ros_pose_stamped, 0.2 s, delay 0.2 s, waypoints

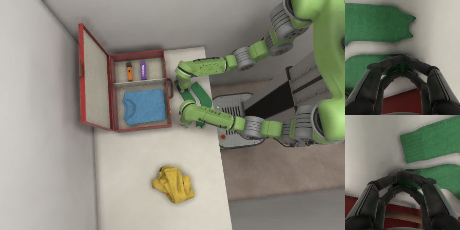R 466 -151 15, 0 0 -100, -27 96 0, 0, tips 18 -6 145, 18 4 144, -18 5 144, -18 -5 144. L 467 46 14, 0 0 -100, 44 90 0, 0, tips 18 9 145, 18 -7 144, -18 -8 145, -18 8 144. Base. Camera 565 253 1257, -2 -19 -98, -99 11 -1
right_pose: {position: {x: 0.4655, y: -0.1506, z: 0.0154}, orientation: {x: 0.138, y: -0.990, z: 0.001, w: 0.001}}
right_gripper: {position: 0.0000}
right_thumb: {thumb_x: 0.0184, thumb_y: -0.0062, thumb_z: 0.1449}
right_index: {index_x: 0.0184, index_y: 0.0042, index_z: 0.1439}
right_middle: {middle_x: -0.0184, middle_y: 0.0051, middle_z: 0.1442}
right_ring: {ring_x: -0.0184, ring_y: -0.0052, ring_z: 0.1440}
left_pose: {position: {x: 0.4675, y: 0.0459, z: 0.0145}, orientation: {x: -0.225, y: -0.974, z: 0.000, w: 0.001}}
left_gripper: {position: 0.0000}
left_thumb: {thumb_x: 0.0184, thumb_y: 0.0091, thumb_z: 0.1449}
left_index: {index_x: 0.0184, index_y: -0.0066, index_z: 0.1441}
left_middle: {middle_x: -0.0184, middle_y: -0.0080, middle_z: 0.1446}
left_ring: {ring_x: -0.0184, ring_y: 0.0080, ring_z: 0.1445}
base: {forward: 0.0000, left: 0.0000, turn_left: 0.000}

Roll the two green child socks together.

right_pose: {position: {x: 0.4640, y: -0.1464, z: 0.0274}, orientation: {x: 0.153, y: -0.988, z: 0.000, w: 0.001}}
right_gripper: {position: 0.0094}
right_thumb: {thumb_x: 0.0184, thumb_y: -0.0144, thumb_z: 0.1462}
right_index: {index_x: 0.0184, index_y: 0.0143, index_z: 0.1461}
right_middle: {middle_x: -0.0184, middle_y: 0.0147, middle_z: 0.1467}
right_ring: {ring_x: -0.0184, ring_y: -0.0144, ring_z: 0.1464}
left_pose: {position: {x: 0.4669, y: 0.0453, z: 0.0150}, orientation: {x: -0.225, y: -0.974, z: 0.000, w: 0.001}}
left_thumb: {thumb_x: 0.0184, thumb_y: -0.0038, thumb_z: 0.1387}
left_index: {index_x: 0.0184, index_y: 0.0107, index_z: 0.1352}
left_middle: {middle_x: -0.0184, middle_y: 0.0120, middle_z: 0.1345}
left_ring: {ring_x: -0.0184, ring_y: -0.0120, ring_z: 0.1344}
base: {forward: 0.0003, left: 0.0000, turn_left: 0.000}
